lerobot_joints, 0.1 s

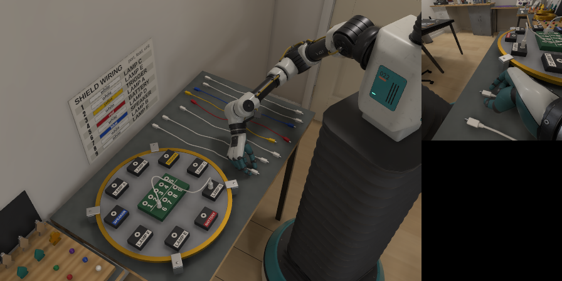R joints -21 46 106 91 -54 -19, 290 -261 14, -25 56 -79, 92 40 0, 13, tips 16 27 125, 15 67 125, 7 44 74, -10 40 66, -21 40 59. Torso joints 433. Base. Camera 940 421 1142, -39 -57 -72, -82 57 0
{"j1.pos": -21.2, "j2.pos": 45.5, "j3.pos": 106.0, "j4.pos": 90.6, "j5.pos": -54.2, "j6.pos": -19.1, "grip.pos": 13, "thumb_x.pos": 15.6, "thumb_y.pos": 27.4, "thumb_z.pos": 124.7, "index_x.pos": 15.2, "index_y.pos": 66.6, "index_z.pos": 125.2, "middle_x.pos": 6.7, "middle_y.pos": 43.8, "middle_z.pos": 73.9, "ring_x.pos": -9.6, "ring_y.pos": 39.9, "ring_z.pos": 65.6, "little_x.pos": -21.5, "little_y.pos": 39.6, "little_z.pos": 59.2, "t1.pos": 433.4, "forward.pos": 0.0, "left.pos": 0.0, "turn_left.pos": 0.0}

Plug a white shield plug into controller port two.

{"j1.pos": -21.1, "j2.pos": 45.1, "j3.pos": 105.8, "j4.pos": 90.2, "j5.pos": -54.3, "j6.pos": -19.3, "grip.pos": 13, "thumb_x.pos": 14.3, "thumb_y.pos": 27.1, "thumb_z.pos": 123.8, "index_x.pos": 14.9, "index_y.pos": 66.0, "index_z.pos": 125.2, "middle_x.pos": 6.6, "middle_y.pos": 43.1, "middle_z.pos": 73.8, "ring_x.pos": -9.6, "ring_y.pos": 39.9, "ring_z.pos": 65.7, "little_x.pos": -21.3, "little_y.pos": 39.5, "little_z.pos": 58.6, "t1.pos": 433.4, "forward.pos": 0.0, "left.pos": 0.0, "turn_left.pos": 0.0}
